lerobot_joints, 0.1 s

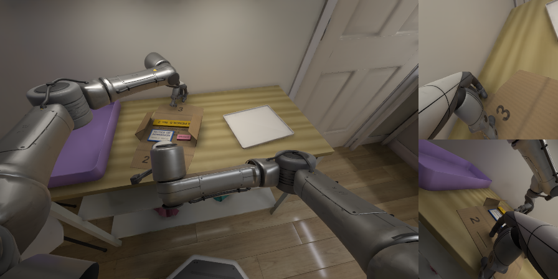R joints 58 6 -81 113 15 -93 79, 450 210 7, 9 5 -99, 86 49 11, 32, tips 14 17 122, 16 83 124, 7 47 81, -11 43 72. L joints 69 44 -69 70 74 -57 19, 807 241 9, -16 6 -99, -91 38 17, 27, tips 15 -21 122, 17 -81 123, 6 -47 80, -11 -44 71. Torso joints 611. Base. Head 7 48. Camera 133 11 528, 66 8 -75, 12 -99 0
{"right_j1.pos": 58.3, "right_j2.pos": 6.0, "right_j3.pos": -80.6, "right_j4.pos": 113.4, "right_j5.pos": 14.5, "right_j6.pos": -93.3, "right_j7.pos": 79.4, "right_grip.pos": 30, "right_thumb_x.pos": 14.3, "right_thumb_y.pos": 17.4, "right_thumb_z.pos": 122.0, "right_index_x.pos": 16.4, "right_index_y.pos": 83.3, "right_index_z.pos": 124.2, "right_middle_x.pos": 6.6, "right_middle_y.pos": 47.0, "right_middle_z.pos": 80.7, "right_ring_x.pos": -10.7, "right_ring_y.pos": 43.4, "right_ring_z.pos": 71.7, "left_j1.pos": 69.4, "left_j2.pos": 44.2, "left_j3.pos": -69.4, "left_j4.pos": 69.7, "left_j5.pos": 73.9, "left_j6.pos": -56.5, "left_j7.pos": 19.0, "left_grip.pos": 26, "left_thumb_x.pos": 14.8, "left_thumb_y.pos": -20.6, "left_thumb_z.pos": 121.8, "left_index_x.pos": 16.8, "left_index_y.pos": -81.0, "left_index_z.pos": 123.3, "left_middle_x.pos": 6.4, "left_middle_y.pos": -46.8, "left_middle_z.pos": 80.4, "left_ring_x.pos": -10.7, "left_ring_y.pos": -43.7, "left_ring_z.pos": 71.1, "t1.pos": 611.5, "forward.pos": 0.0, "left.pos": 0.0, "turn_left.pos": 0.0, "pan.pos": 6.9, "tilt.pos": 48.2}

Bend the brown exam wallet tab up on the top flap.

{"right_j1.pos": 59.4, "right_j2.pos": 5.5, "right_j3.pos": -78.5, "right_j4.pos": 111.6, "right_j5.pos": 21.0, "right_j6.pos": -93.8, "right_j7.pos": 78.0, "right_grip.pos": 30, "right_thumb_x.pos": 14.4, "right_thumb_y.pos": 18.3, "right_thumb_z.pos": 122.7, "right_index_x.pos": 16.0, "right_index_y.pos": 83.5, "right_index_z.pos": 124.3, "right_middle_x.pos": 6.6, "right_middle_y.pos": 46.2, "right_middle_z.pos": 80.1, "right_ring_x.pos": -10.7, "right_ring_y.pos": 43.1, "right_ring_z.pos": 71.6, "left_j1.pos": 68.3, "left_j2.pos": 45.7, "left_j3.pos": -69.4, "left_j4.pos": 72.7, "left_j5.pos": 72.1, "left_j6.pos": -55.2, "left_j7.pos": 21.0, "left_grip.pos": 26, "left_thumb_x.pos": 15.2, "left_thumb_y.pos": -21.0, "left_thumb_z.pos": 122.3, "left_index_x.pos": 16.9, "left_index_y.pos": -81.2, "left_index_z.pos": 123.6, "left_middle_x.pos": 6.4, "left_middle_y.pos": -47.0, "left_middle_z.pos": 80.8, "left_ring_x.pos": -10.7, "left_ring_y.pos": -43.7, "left_ring_z.pos": 71.2, "t1.pos": 611.2, "forward.pos": 0.0, "left.pos": 0.0, "turn_left.pos": 0.0, "pan.pos": 6.8, "tilt.pos": 48.1}
